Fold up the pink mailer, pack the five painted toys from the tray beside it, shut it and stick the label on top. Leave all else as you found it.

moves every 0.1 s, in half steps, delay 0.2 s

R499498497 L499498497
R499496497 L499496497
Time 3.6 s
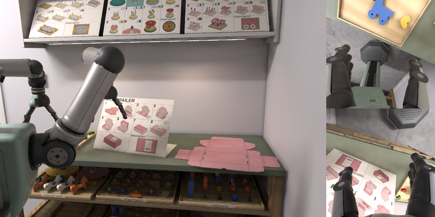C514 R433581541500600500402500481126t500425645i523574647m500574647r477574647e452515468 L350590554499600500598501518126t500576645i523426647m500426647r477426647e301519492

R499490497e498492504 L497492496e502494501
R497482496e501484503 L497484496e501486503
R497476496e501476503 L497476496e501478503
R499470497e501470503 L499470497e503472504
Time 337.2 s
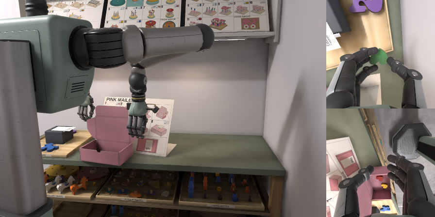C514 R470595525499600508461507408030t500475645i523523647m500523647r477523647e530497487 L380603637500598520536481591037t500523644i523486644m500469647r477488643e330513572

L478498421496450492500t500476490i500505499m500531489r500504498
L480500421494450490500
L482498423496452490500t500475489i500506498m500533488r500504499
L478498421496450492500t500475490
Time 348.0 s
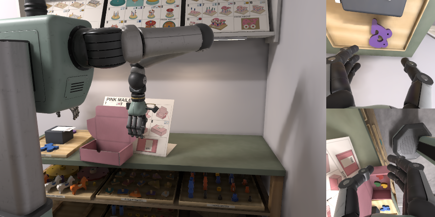C514 R469595525499600508461507408030t500475645i523523647m500523647r477523647e530496487 L345603652500597524401496515096t500557645i523444647m500444647r477444647e318526566

Le518526499
Le516526496
Le518524499
L500496496500498502500e520522499
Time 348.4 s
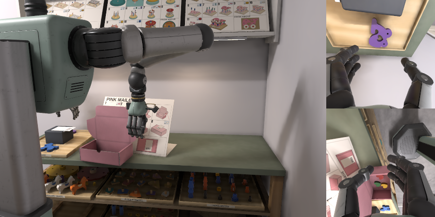C514 R469595525499600508461507408030t500475645i523523647m500523647r477523647e530497487 L345603652500597524401496515096t500557645i523444647m500444647r477444647e320532565

Le520524497
Le518522497
Le518524495
Le520524495
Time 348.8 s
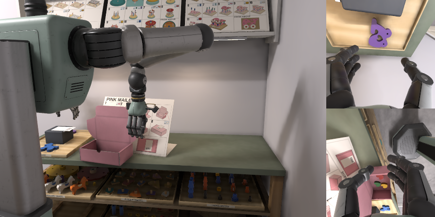C514 R469595525499600508461507408030t500475645i523523647m500523647r477523647e530497487 L345603652499597524401496515096t500557645i523444647m500444647r477444647e323538564

Le520524495
Le520526493
L502496498e522526493
Le522526493
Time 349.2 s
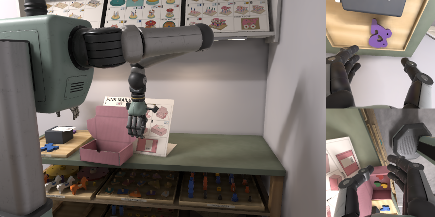C514 R469595525499600508461507408030t500475645i523523647m500523647r477523647e530497487 L345603652500597524401496515096t500557645i523444647m500444647r477444647e327543562

Le522526491
L498516490490500500500
L495544482474500499500
L493560480470500501500e521454529
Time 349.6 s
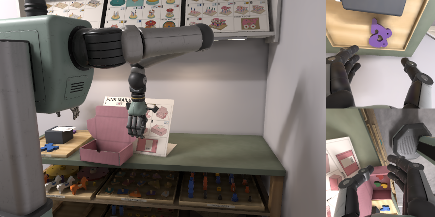C514 R469595525499600508461507408030t500475645i523523647m500523647r477523647e530496487 L345605651500598520401497515096t500557645i523444647m500444647r477444647e331547561

L495562480472498501500e525456525
L497564482482498501500
L496562490494500500500
L496552494
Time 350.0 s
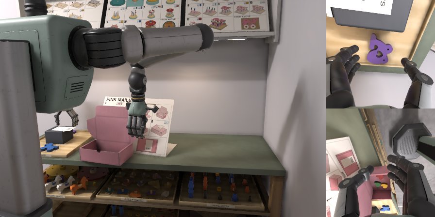C514 R470595525499600508461507408030t500475645i523523647m500523647r477523647e530496487 L344621647500600499401500515096t500557645i523444647m500444647r477444647e336538566

L498534498
L500518496502500502500e510512496
L502504496
hold
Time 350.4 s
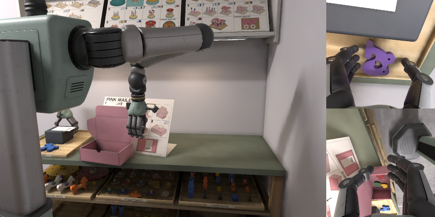C514 R469595525499600508461507408030t500475645i523523647m500523647r477523647e530497487 L344629647500600499401500515096t500557645i523444647m500444647r477444647e338539566

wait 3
Lt500498500i500502500m500501500r500502500
Lt500495500i500505500m500505500r500506500
Lt500492500i500509500m500508500r500509500
Lt500490500i500511500m500511500r500511500
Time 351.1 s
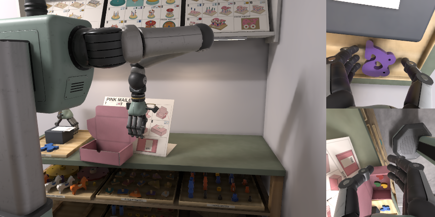C514 R469595525499600508461507408030t500475645i523523647m500523647r477523647e530497487 L344629648500600500401500515095t500557645i523445647m500444647r477445647e338540566

Lt500491500i500511500m500511500r500511500
Li500511500m500511500r500512500
Lt500495500i500511500m500511500r500511500
Lt500494500i500505500m500505500r500505500
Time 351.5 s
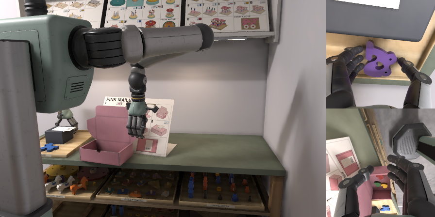C514 R469595525499600508461507408030t500475645i523523647m500523647r477523647e530497487 L344629648500600500401500515072t500547645i523459647m500458647r477459647e338540566

Lt500505500i500499500m500505500r500499500
Lt500494499i500504499m500503499r500504499
Lt500481497i500511498m500509498r500511498
Lt500467494i500517497m500514497r500517497
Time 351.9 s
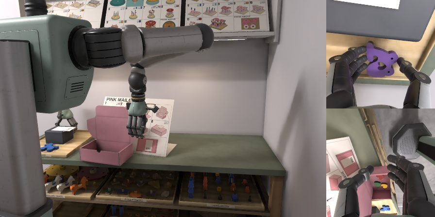C514 R469595525499600508461507408030t500475645i523523647m500523647r477523647e530497487 L344629648500600500401500515067t500548645i523462647m500463647r477462647e338540566

Lm500515497
Lt500466493i500520497m500518497r500519497
hold
hold
hold
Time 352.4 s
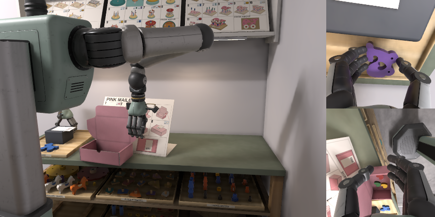C514 R469595525499600508461507408030t500475645i523523647m500523647r477523647e530497487 L344629648500600500401500515063t500545645i523463646m500465646r477465646e338540566

Li500518496m500516497r500515497
L498504490t500479496i500515498m500513498r500512498
L500492490t500483498i500513499m500511499r500510499
L500470492500500498500t500486498i500511499m500508499r500508499
